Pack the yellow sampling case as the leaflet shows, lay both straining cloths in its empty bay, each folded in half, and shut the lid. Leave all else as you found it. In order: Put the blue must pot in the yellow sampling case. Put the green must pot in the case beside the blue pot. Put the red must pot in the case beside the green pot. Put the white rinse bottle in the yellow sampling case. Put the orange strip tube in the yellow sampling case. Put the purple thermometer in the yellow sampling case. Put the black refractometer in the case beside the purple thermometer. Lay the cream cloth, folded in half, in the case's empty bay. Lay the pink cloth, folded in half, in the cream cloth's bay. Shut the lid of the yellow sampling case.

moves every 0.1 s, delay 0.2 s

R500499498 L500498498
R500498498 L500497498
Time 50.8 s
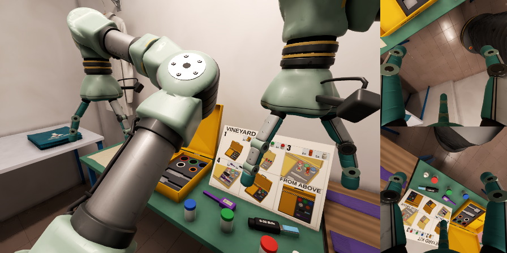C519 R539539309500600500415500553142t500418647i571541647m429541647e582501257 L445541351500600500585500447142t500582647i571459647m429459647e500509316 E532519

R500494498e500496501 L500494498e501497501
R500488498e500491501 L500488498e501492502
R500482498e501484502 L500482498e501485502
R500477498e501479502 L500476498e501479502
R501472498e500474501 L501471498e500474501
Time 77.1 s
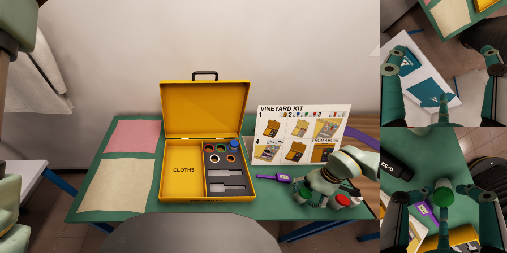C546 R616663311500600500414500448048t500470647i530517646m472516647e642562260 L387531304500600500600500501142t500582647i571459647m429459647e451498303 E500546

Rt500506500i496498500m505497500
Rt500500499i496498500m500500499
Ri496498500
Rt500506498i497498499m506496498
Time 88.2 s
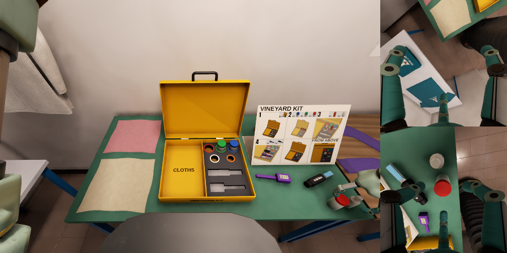C546 R649653304500600500437500422078t500453647i541524646m459524646e646560243 L387531304500600500600500501142t500582647i571459647m429459647e451499304 E500546

hold
R499498499
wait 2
R499504500t500505500i496497500m504497500
R500509500
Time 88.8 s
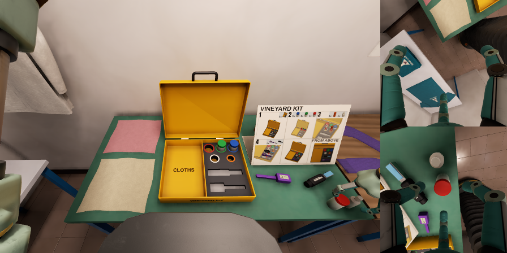C546 R649653304500600500437500422078t500453647i541524646m459524646e646560242 L387531304500600500600500501142t500582647i571459647m429459647e451499304 E500546

R500516500t500505500i496498500m504497500
R500520500t500505500i496498500m504498500
R500520500t500505500i496498500m504498500
R500517500t500505500i496498500m504498500
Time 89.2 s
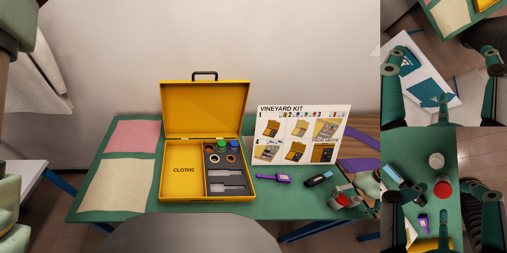C546 R649657305500600500437500422069t500458647i537521647m463521646e645560244 L387531304500600500600500501142t500582647i571459647m429459647e451499304 E500546

R500510500t500505500i496498500m504498500
Rt500505500i496498500m504498500
Rt500505500i496497500m504498500
R499499499t500505500i496497500m504498500
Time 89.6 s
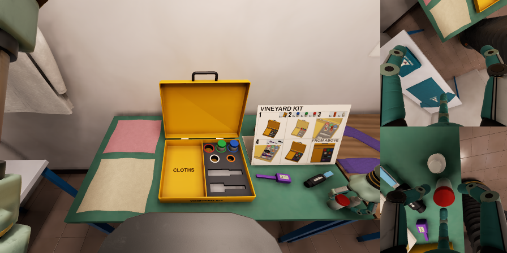C546 R649663305500600500437500422058t500464647i533519647m467519646e645562248 L387531304500600500600500501142t500582647i571459647m429459647e451498304 E500546

Rt500505500i496498500m504498500
Rt500505500i496498500m504498500
Rt500505500i496498500m504498500
Rt500505500i496498500m504498500
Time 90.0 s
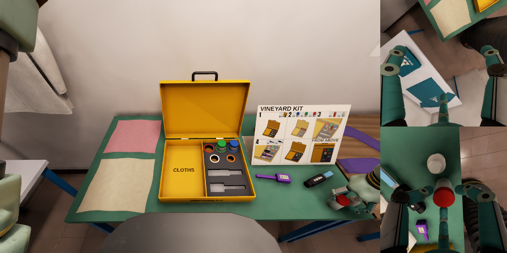C546 R649663305500600500437500422047t500470647i528516647m472516646e645562248 L387531304500600500600500501142t500582647i571459647m429459647e451498304 E500546

Rt500505500i496498500m504498500
Rt500503500i496498500m501499500
Rt500503499i497498499m503498499
Rt500508497i491494496m510494496
Rt500510496i488493495m513492495
hold
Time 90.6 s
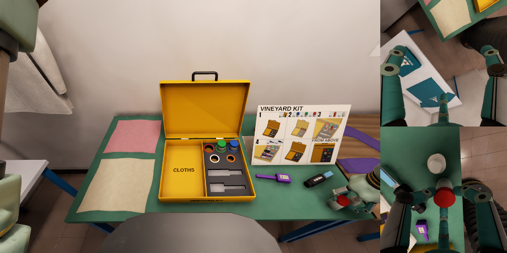C546 R650663305500600500437500422039t500475647i524514647m475515647e645562248 L387531304500600500600500501142t500582647i571459647m429459647e451499304 E500546

hold
hold
R499484499
R498469499
R495451499
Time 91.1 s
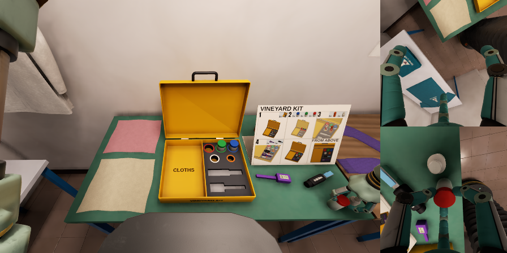C546 R649663305500600500437500422037t500476647i524513646m476514646e645562248 L387531304500600500600500501142t500582647i571459647m429459647e451498304 E500546

R490443501
R474447505500502500500
R457459510500503500500t500511495i487493494m514492494
R443475515500504499500t500512495i485492493m515491493
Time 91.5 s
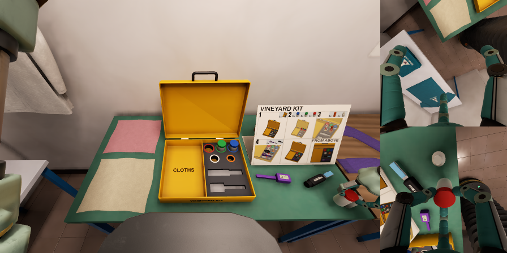C546 R648648306500600500437500422037t500476647i524513646m476514646e646560242 L387531304500600500600500501142t500582647i571459647m429459647e451498304 E500546

R436487518500504499500
R432494519500505500500
R431497518500505500500e494497542
R431498517500505501500e491497546
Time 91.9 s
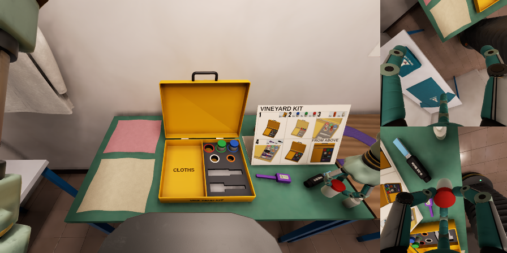C546 R630640311501600500434501425036t500477646i523514646m476514646e645559244 L387531304500600500600500501142t500582647i571459647m429459647e451499304 E500546

R431498517500505501500e488496550
R432498517500505500500
R432498517500504500500
R431497518500504500500
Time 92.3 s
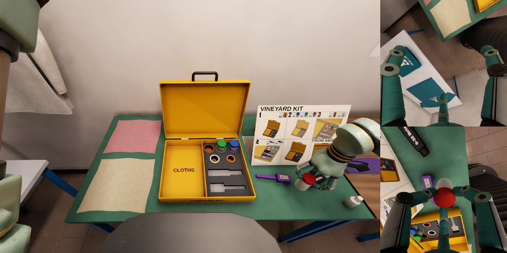C546 R607640317500600500429500429036t500477646i523514646m476514646e643558258 L387531304500600500600500501142t500582647i571459647m429459647e451498304 E500546

R431498518500505501500
R431498517500505500500
R431498517500505500500e463502558
R431498517500505500500
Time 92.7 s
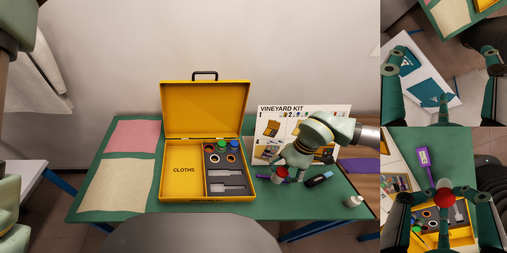C546 R585640323501600500426500433036t500477646i523514646m476514646e636558276 L387531304500600500600500501142t500582647i571459647m429459647e451498303 E500546

R432497519501505501500
R434497523501505501500
R437498529500505500500
R443498538500505500500
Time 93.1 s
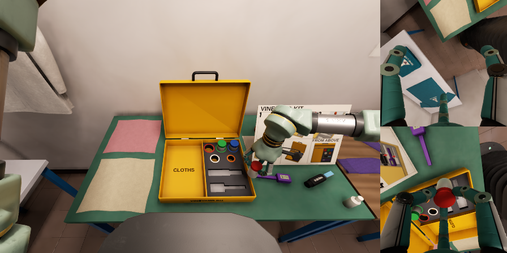C546 R563639329501600500422500437036t500477646i523514646m476514646e623559294 L387531303500600500600500501142t500582647i571459647m429459647e452498303 E500546

R449499546500505500500
R455498552501504501500
R458498555501504501500
R460498557501505500500
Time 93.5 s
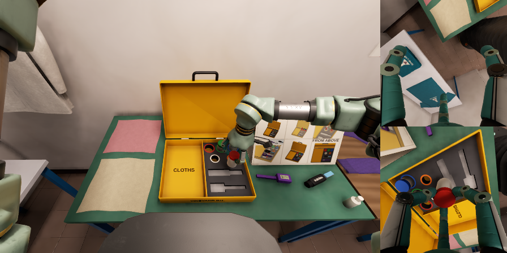C546 R544639342501600500419500442036t500477646i523514646m476514646e606561309 L387531303500600500600500501142t500582647i571459647m429459647e452498303 E500546

R462501556501505500500t500512495i485491493m517491493
R466510550501504500500
R472520542501503500500
R482527527
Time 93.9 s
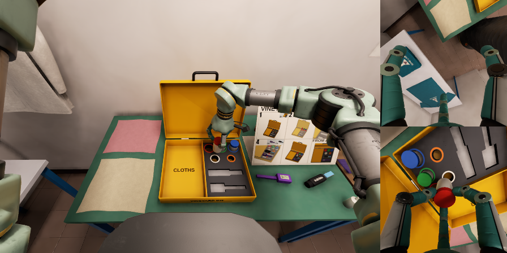C546 R531640361501600500416500446036t500477646i523513646m476514646e587563318 L387531303500600500600500501142t500582647i571459647m429459647e452498303 E500546

R491528513
R498520503501501500500
Rt500508497i489495496m511493496
hold
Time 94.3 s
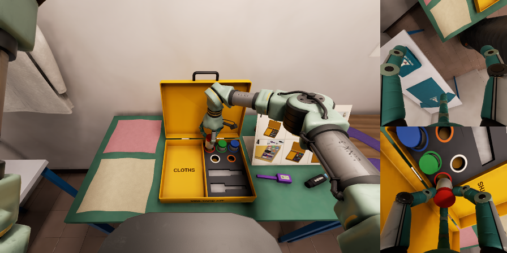C546 R525648370501600500415501448036t500477646i523513646m476515646e573569322 L387531303500600500600500501142t500582647i571459647m429459647e452498302 E500546

hold
Rm512493495
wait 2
R501499498
R502499498
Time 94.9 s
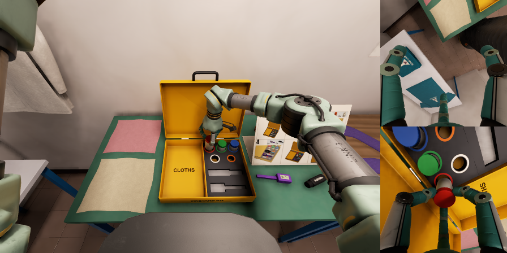C546 R525650370501600500414501448036t500476646i523514646m475514646e573571322 L387531303500600500600500501142t500582647i571459647m429459647e452498303 E500546

hold
R502499498
hold
hold
hold
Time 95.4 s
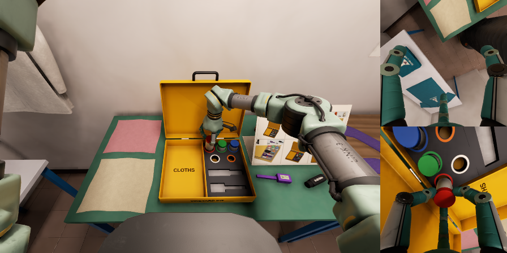C546 R525650370501600500414501448036t500476646i523514646m475514646e573571321 L387531303500600500600500501142t500582647i571459647m429459647e452498303 E500546

R501499499
R501502500500500501500
R502504500
R501505500
R501505499
R500505499
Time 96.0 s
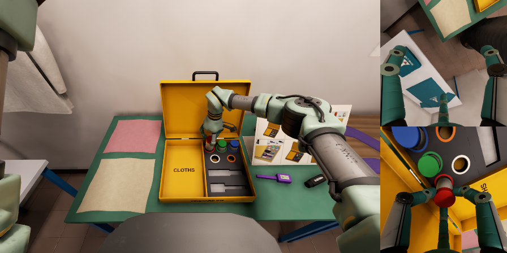C546 R526651370500600500414500448036t500476646i523514646m475514646e573571321 L387531303500600500600500501142t500582647i571459647m429459647e452498303 E500546

R500505498
R500505498
R501506498i490494496m513494495
R501506499
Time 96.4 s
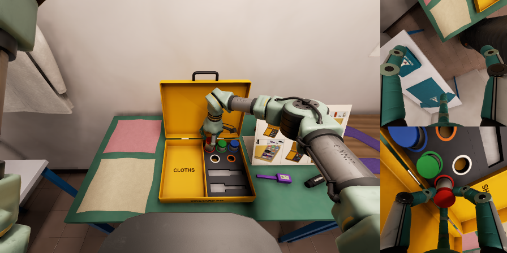C546 R525654370500600500414500448036t500476646i523514646m475514646e572573321 L387531303500600500600500501142t500582647i571459647m429459647e452498303 E500546

R501506499
R501506499
R501506498
R500506498
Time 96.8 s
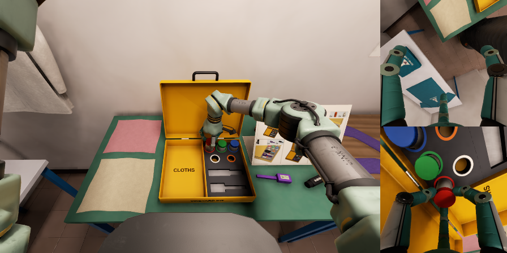C546 R526656370500600500414500448036t500476646i524514646m476515646e572574321 L387531303500600500600500501142t500582647i571459647m429459647e452498303 E500546

R500506498
R500506499
R501506499
R501504498
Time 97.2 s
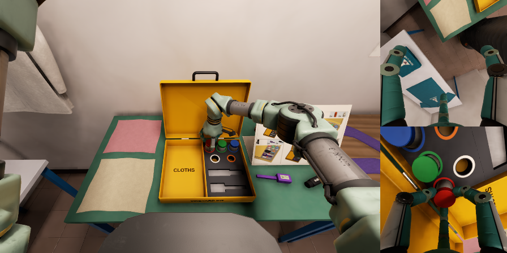C546 R526659370500600500414500448036t500476646i524514646m476515646e571576321 L387531303500600500600500501142t500582647i571459647m429459647e452498303 E500546

R501502498
hold
hold
Rt500507497i490495496m511494495
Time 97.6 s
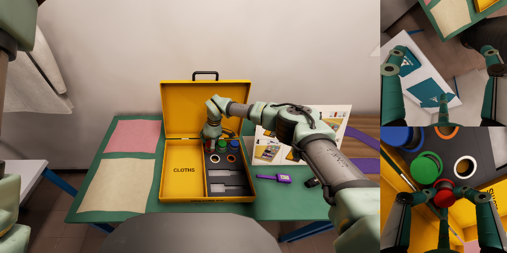C546 R526660370500600500414500448036t500476646i524514646m476515646e571577320 L387531303500600500600500501142t500582647i571459647m429459647e452498303 E500546

R500499499t500503499i495498499m505497498
Rt500499500i501500500m499500500
R500496498t500498500i501501500m499501500
R501485498t500497500i502501500m498502500
R504472497t500497500i503502500m497502500
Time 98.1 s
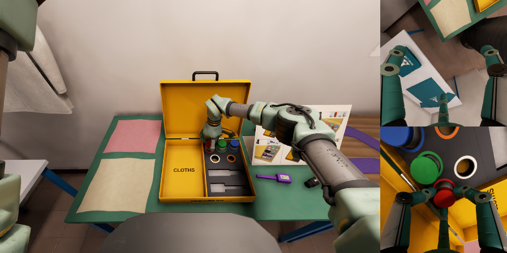C546 R526660371500600500414500448039t500475646i525514646m475515646e571577321 L387531303500600500600500501142t500582647i571459647m429459647e452498303 E500546

R518464490t500489500i508505500m492504500
R535464482t500486500i510506500m489505500
R551475474t500488500m492504500
R560485471m496502500
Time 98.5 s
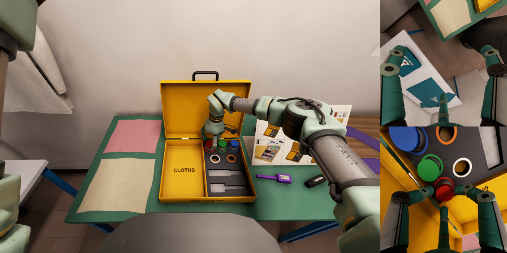C546 R528652369500600501414500448052t500467647i530517647m470518646e574573321 L387531303500600500600500501142t500582647i571459647m429459647e452498303 E500546

R564493469
R564497469
R564498468
R563498468e551493466
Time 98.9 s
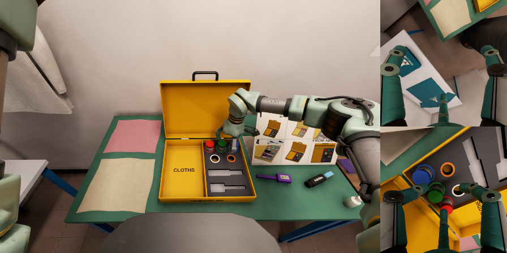C546 R547647360500600501414500448067t500459647i536521647m464521646e594567315 L387531303500600500600500501142t500582647i571459647m429459647e452498303 E500546

R563498468e548491464
R563497468
R563497468
R563498468
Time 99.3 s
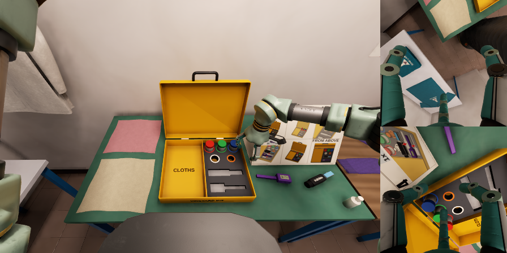C546 R569647351500600501414500448067t500458647i536521647m464521646e613565303 L387531303500600500600500501142t500582647i571459647m429459647e452498303 E500546

R563498469
R563498469
R563497468
R563497468
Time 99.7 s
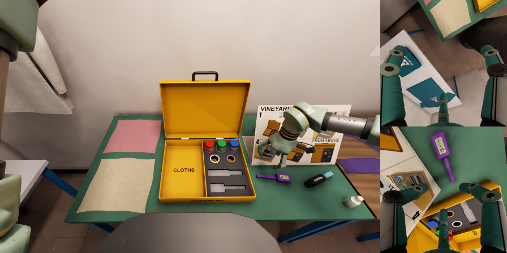C546 R590647341500600501414500448067t500458647i536521647m464521646e627563289 L387531303500600500600500501142t500582647i571459647m429459647e451498303 E500546

R563497468
R563498469
R563498469
R562498469
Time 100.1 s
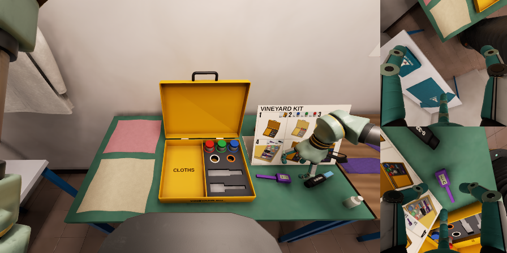C546 R611647331500600501414500448067t500458647i536521647m464521646e637562272 L387531304500600500600500501142t500582647i571459647m429459647e451498303 E500546

R562497468
R562497468
R563497468
R563497469
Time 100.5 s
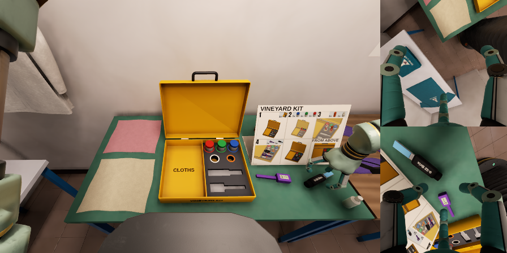C546 R632647321499600500414500448067t500458647i536521647m464521646e643561258 L387531304500600500600500501142t500582647i571459647m429459647e451498303 E500546

R563498469
R560501470
R549508475
R535514482
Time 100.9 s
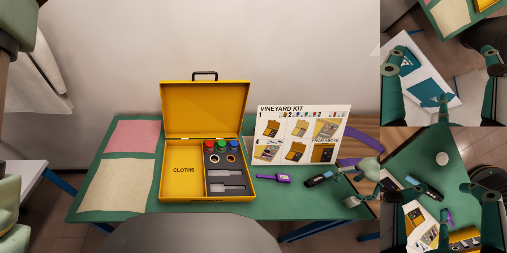C546 R653646311499600500414500448067t500458647i536521647m464521646e645560247 L387531304500600500600500501142t500582647i571459647m429459647e451498304 E500546

R519512489
R508506495500500499500
hold
R499499499
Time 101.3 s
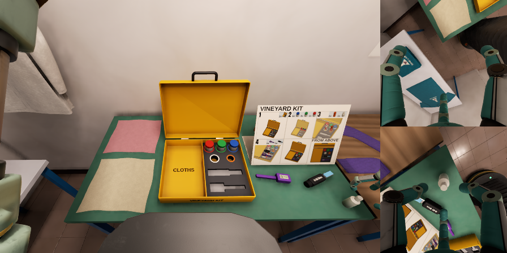C546 R665651306499600500414500448067t500458647i536521647m464521646e645560245 L387531304500600500600500501142t500582647i571459647m429459647e451499304 E500546

hold
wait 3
R497498499
hold
R497498499
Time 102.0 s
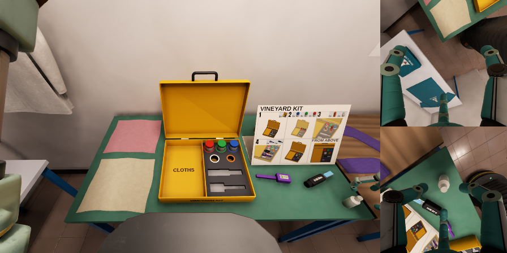C546 R665651306500600500414500448067t500458647i536521647m464521646e645560245 L387531304500600500600500501142t500582647i571459647m429459647e451498304 E500546

hold
hold
hold
R499504499t500505500i496498500m504497500
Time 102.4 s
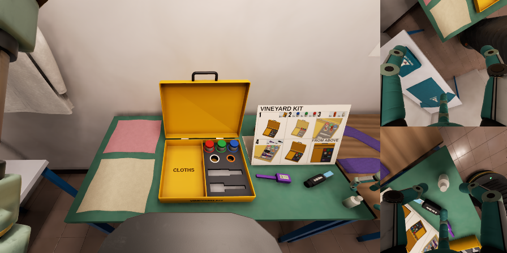C546 R665651306500600500414500448067t500458647i536521647m464521646e645560245 L387531304500600500600500501142t500582647i571459647m429459647e451498304 E500546

R499511499
R499519499t500505500i496498500
R499525499t500505500i496497500m504498500
R499528499t500505500i496497500m504498500
R500528499t500505500i496497500m504498500e496507519
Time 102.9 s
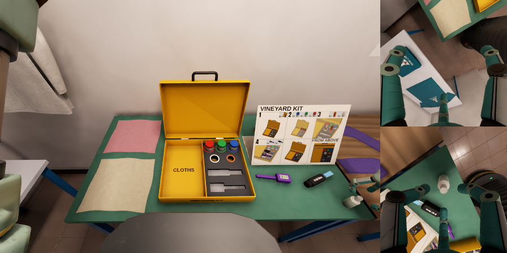C546 R665654306500600500414500448059t500463647i533519647m467519646e645561246 L387531304500600500600500501142t500582647i571459647m429459647e451499304 E500546

R500525499t500505500i496498500m504498500
R500519499t500505500i496498500m504498500
R499512499t500505500i496498500m504498500
Rt500505500i496498500m504498500
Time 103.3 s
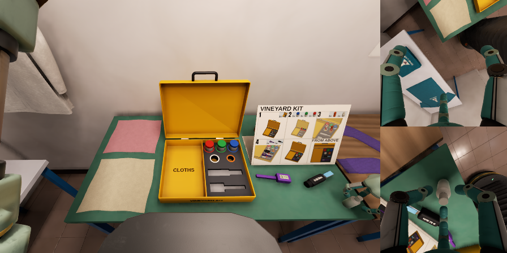C546 R665664306500600500414500448048t500469647i528516647m472516646e644564252 L387531304500600500600500501142t500582647i571459647m429459647e451499304 E500546

Rt500505500i496498500m504498500
Rt500505500i496498500m504498500
Rt500505500i496498500m504497500
Rt500505500i496498500m504497500
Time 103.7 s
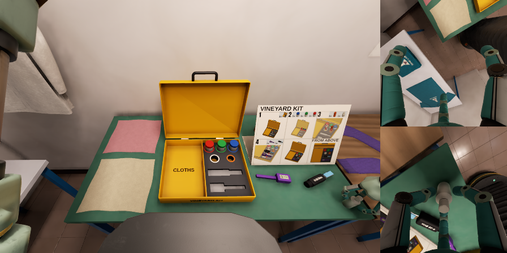C546 R665668306500600500414500448037t500475647i524514647m476514646e643565253 L387531304500600500600500501142t500582647i571459647m429459647e451498304 E500546

Rt500505500i496498500m504497500
Rt500499500i498499500m499500500
Rt500505497i494496497m506496497
Rt500510495i488493494m513492494
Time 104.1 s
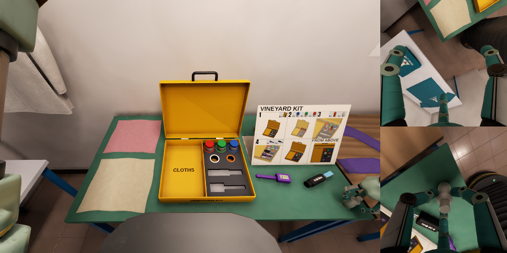C546 R665668306500600500414500448029t500480647i520512647m480512647e643565254 L387531304500600500600500501142t500582647i571459647m429459647e451498304 E500546

R499492499m513493494
R499479499
R494464501m511493495
R486452504
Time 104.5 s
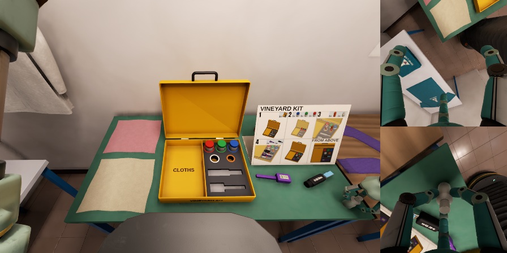C546 R665667306500600500414500448026t500481646i519511646m480512646e643565253 L387531304500600500600500501142t500582647i571459647m429459647e451498304 E500546

R472453509m512493494
R457464514t500511496i487493494m514492494
R446478519t500512495i485492493m515491493
R440488521i484491492m516490492
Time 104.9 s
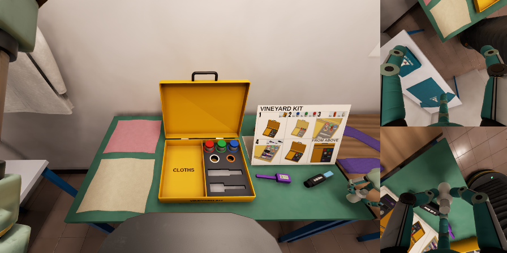C546 R659653308500600500414500448026t500481646i519511646m481512646e645561247 L387531304500600500600500501142t500582647i571459647m429459647e451498304 E500546

R438493523
R437495522i485491492
R437495522t500508497i490494496m511493495
R437495521e491501537
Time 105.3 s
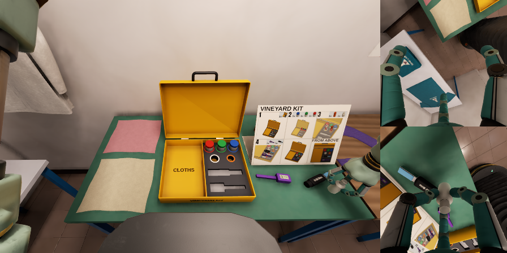C546 R640649315500600500414500448026t500481646i519511646m481512646e645560249 L387531304500600500600500501142t500582647i571459647m429459647e451499304 E500546

R437495521t500508496i490494495e489500539
R436494522
R436494522
R437495522
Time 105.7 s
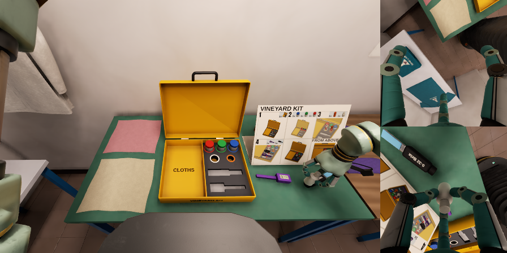C546 R620648322500600500414500448026t500481646i519511646m481512646e642560260 L387531304500600500600500501142t500582647i571459647m429459647e451498304 E500546

R437496522
R437496521
R437495522e472502548
R437494521e468501549
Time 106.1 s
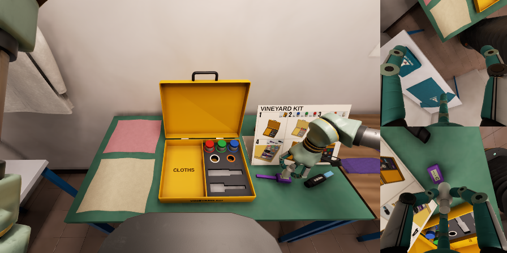C546 R599647330500600500414500448026t500481646i519511646m480511646e637561273 L387531304500600500600500501142t500582647i571459647m429459647e451498303 E500546

R437494522
R437495521
R437495522
R437495522
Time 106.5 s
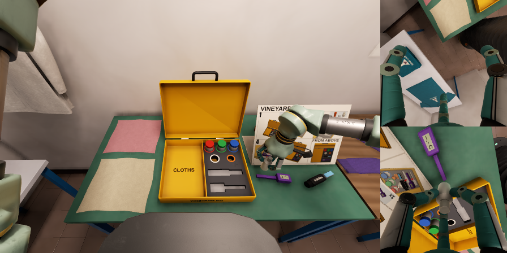C546 R579646337500600500414500448026t500481646i519511646m480511646e627562289 L387531303500600500600500501142t500582647i571459647m429459647e451498303 E500546

R437495522
R437495521
R437496521
R437497522
